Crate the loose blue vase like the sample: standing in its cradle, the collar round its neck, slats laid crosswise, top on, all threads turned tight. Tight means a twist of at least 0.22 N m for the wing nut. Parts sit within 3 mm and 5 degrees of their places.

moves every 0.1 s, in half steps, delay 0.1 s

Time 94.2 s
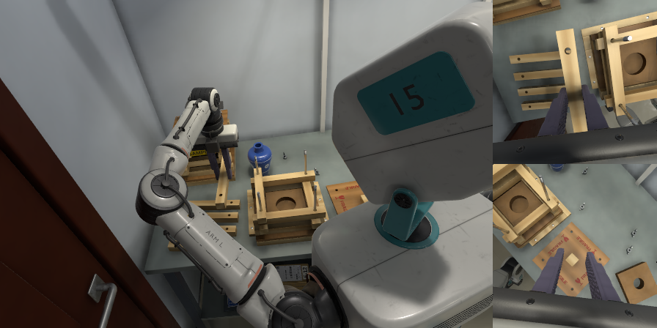C541 R573647423475592529575500566040e660614405 L464658419499600500600501495025e448598347

L592464502500496498500e540472516
L597482503e541480520
L602496502500498500500e541484522
L602504502500496500500e544488524
L602504502500496498500e548488525
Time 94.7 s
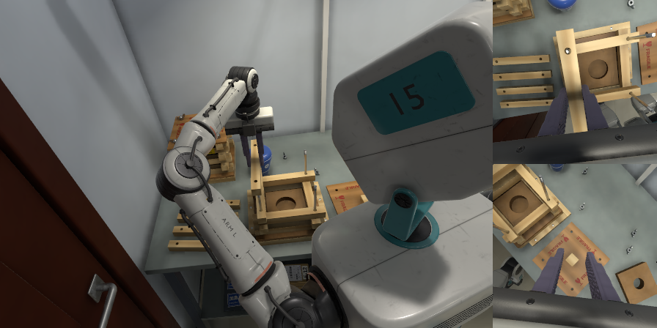C541 R573647423475592529575500566040e660614405 L491650420499600500600501498025e460591352

L600504502500496498500e552490524
L596504501e554492524
L580502500500498500500
L555502501502498500500
L529502500
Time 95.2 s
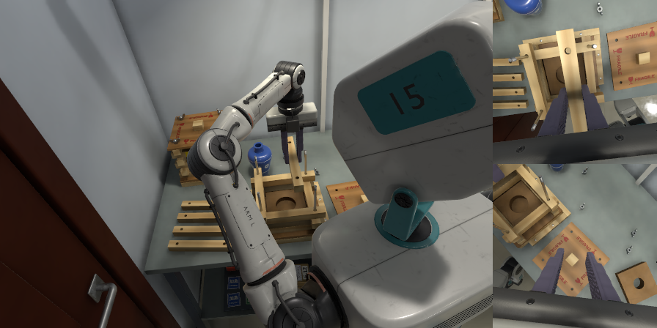C541 R574647423475592529575500566040e660614405 L517651420499600499600501501025e474588359

L508500500500500498500
hold
hold
L512500500
L524502499
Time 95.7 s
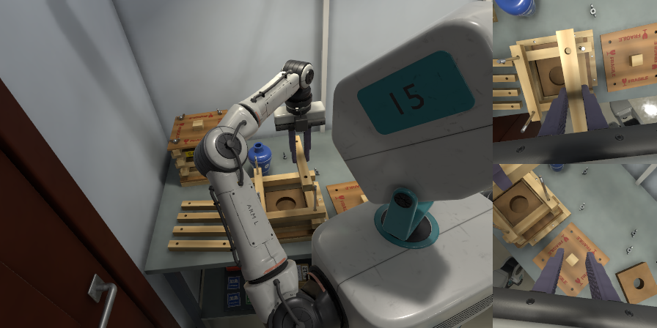C541 R573647423475592529575500566040e660614405 L521651420500600499600500502025e476588360

L531504500
L529506502
L516508501
L504510499
L500512500
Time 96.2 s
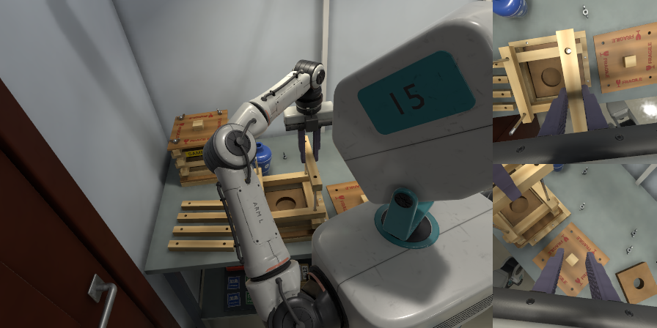C541 R574647423475592529575500566040e660614405 L527653420500600499600500502025e480589362

L498518500
L500534500e498504502
L500550500
L500560500
L498566500
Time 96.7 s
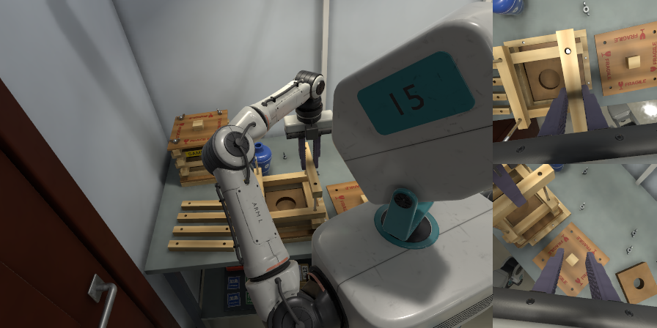C541 R573647423475592529575500566040e660614405 L527661420500600499600500502025e479591363

L500568500e495520513
L500566500e498518513
L500552500
L500534500500500500511
L500516500
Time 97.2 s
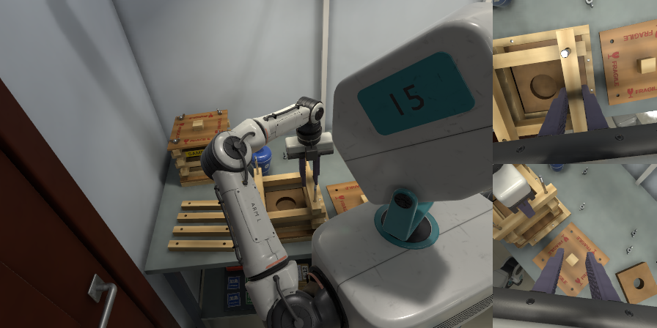C541 R573647423475592529575500566040e660614405 L527678420500600499600500502025e477596366

hold
hold
hold
hold
L500500500
hold
